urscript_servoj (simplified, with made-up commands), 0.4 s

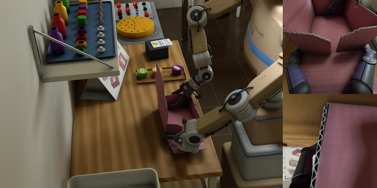R joints 73 2 -135 86 -33 -62 77, 455 -109 20, 74 3 -67, -3 100 1, 5, tips 0 -13 146, 0 8 144. L joints 54 16 -90 30 -40 49 107, 434 107 19, 0 -85 -53, -100 0 1, 126, tips 0 92 135, 0 -83 140. Torso joints 587. Base. Camera 660 1454 1237, -4 -81 -59, -99 9 -6
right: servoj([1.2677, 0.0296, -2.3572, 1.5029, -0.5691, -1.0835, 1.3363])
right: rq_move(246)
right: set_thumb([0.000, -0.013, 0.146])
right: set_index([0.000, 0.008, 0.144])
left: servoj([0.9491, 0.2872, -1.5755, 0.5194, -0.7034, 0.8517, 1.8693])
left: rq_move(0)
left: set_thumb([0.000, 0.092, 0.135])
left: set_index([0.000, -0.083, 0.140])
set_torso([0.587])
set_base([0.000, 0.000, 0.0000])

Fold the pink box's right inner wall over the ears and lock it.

right: servoj([1.2858, 0.0225, -2.4094, 1.5153, -0.5032, -1.0782, 1.3289])
right: rq_move(254)
right: set_thumb([0.000, -0.003, 0.142])
right: set_index([0.000, -0.001, 0.140])
left: servoj([0.9362, 0.3554, -1.4505, 0.6761, -0.7797, 0.6852, 1.8454])
left: set_thumb([0.000, 0.089, 0.136])
left: set_index([0.000, -0.084, 0.139])
